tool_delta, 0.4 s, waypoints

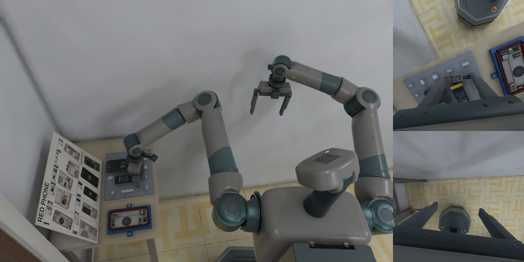R 371 936 933, 0 100 0, 100 0 -2, 128. L -219 1177 705, -1 100 0, -9 0 -100, 78. Base. Camera 1225, 3 76 65, 100 -4 0

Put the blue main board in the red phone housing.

R500500500500500500500 L494578493500501569496 B500500500
